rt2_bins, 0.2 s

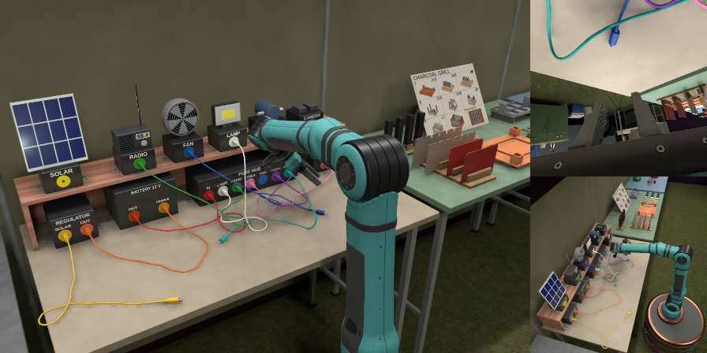R 614 -85 138, -19 -69 -70, 96 -26 0, 34. Base. Camera -638 446 819, 86 -25 -45, -28 -96 -1

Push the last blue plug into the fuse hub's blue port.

0 137 132 118 127 128 98 175 128 128 128
